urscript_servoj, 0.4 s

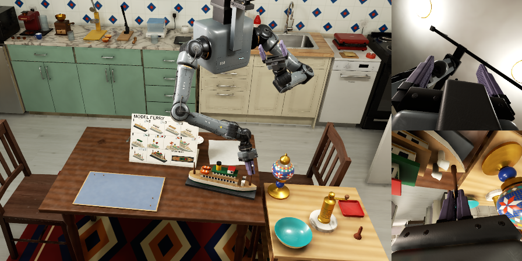R joints 29 34 -67 92 -17 -62 90, 511 -148 153, 54 -6 -84, 10 100 -1, 9. L joints 51 30 -71 116 44 37 -139, 384 -10 794, -12 -45 88, 78 50 37, 94. Torso joints 618. Base. Camera 1539 -1163 1379, -70 44 -56, 53 85 1
servoj([0.5103, 0.5860, -1.1725, 1.6117, -0.2935, -1.0793, 1.5698]) # right
rq_move(230) # right
servoj([0.8892, 0.5252, -1.2449, 2.0313, 0.7679, 0.6397, -2.4261]) # left
rq_move(0) # left
set_torso([0.618])
set_base([0.000, 0.000, 0.0000])

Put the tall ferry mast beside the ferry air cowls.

servoj([0.5093, 0.5874, -1.1746, 1.6146, -0.2912, -1.0808, 1.5701]) # right
rq_move(200) # right
set_base([0.000, 0.000, 0.0001])
